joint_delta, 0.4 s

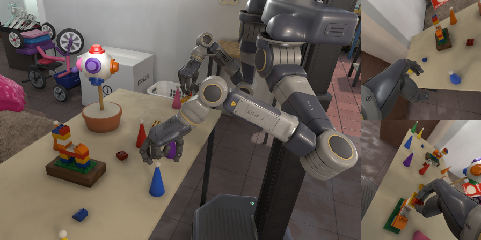R joints 95 16 -79 128 53 -106 -43, 325 -191 904, 0 0 -100, 57 82 0, 10, tips 15 32 124, 24 56 126, 6 58 125, -10 42 56, -22 41 51. L joints 105 62 -83 122 56 -75 20, 378 390 952, 0 0 -100, -99 -17 0, 56, tips 15 -11 124, 24 -82 125, 7 -82 125, -10 -40 66, -21 -39 60. Torso joints 574. Base. Camera 316 1010 1422, 3 -87 -49, -100 -6 5

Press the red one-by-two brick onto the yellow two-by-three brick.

R565451455508456492477490t502521492i498488496m500491496r500500500l500500500 L500500500500500500500501t500501500i500500500m500500500r500500500l500500500 B500500500
